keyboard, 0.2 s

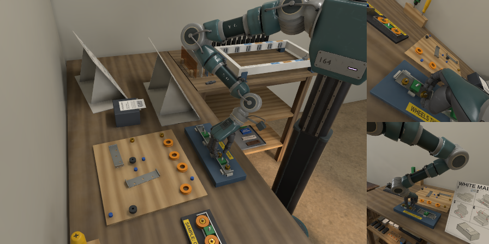R 172 700 744, 1 100 0, -94 1 -35, 23, tips 15 27 124, 24 65 125, 7 65 125, -10 41 61, -21 40 55. Base. Camera 754, 3 60 80, 100 -4 0

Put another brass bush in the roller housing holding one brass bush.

> r8 thumb 0 1 0 middle -1 1 0
